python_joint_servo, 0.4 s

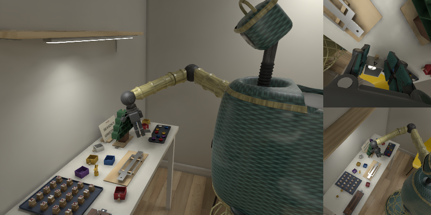R joints 101 45 70 107 -79 -92 -156, 668 -219 122, -24 -18 -95, 58 -82 1, 47. Torso joints 661. Base. Camera 106 846 722, 35 -87 -34, -92 -38 3
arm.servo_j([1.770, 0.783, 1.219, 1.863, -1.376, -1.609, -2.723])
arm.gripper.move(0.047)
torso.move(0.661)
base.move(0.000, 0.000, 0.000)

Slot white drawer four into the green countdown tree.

arm.servo_j([1.810, 0.801, 1.242, 1.848, -1.270, -1.628, -2.511])
arm.gripper.move(0.043)
